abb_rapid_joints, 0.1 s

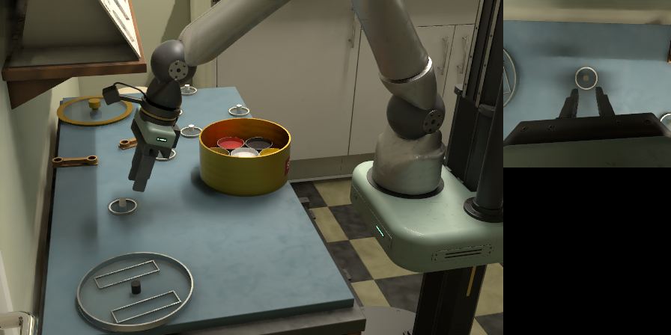R joints -14 24 -7 101 4 36 -2, 615 86 894, 34 4 -94, 13 -99 0, 30. Torso joints 394. Base. Camera 638 1080 1452, -20 -86 -48, -98 22 2
MoveAbsJ [-14.0,23.9,-6.7,100.8,4.1,35.7,-2.4], vmax, fine, tool0;
g_MoveTo 30.1;
Set_torso [394.3];
Set_base [0.0,0.0,0.0];

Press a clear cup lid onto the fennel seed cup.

MoveAbsJ [-13.9,24.3,-6.6,100.6,4.2,35.3,-2.6], vmax, fine, tool0;
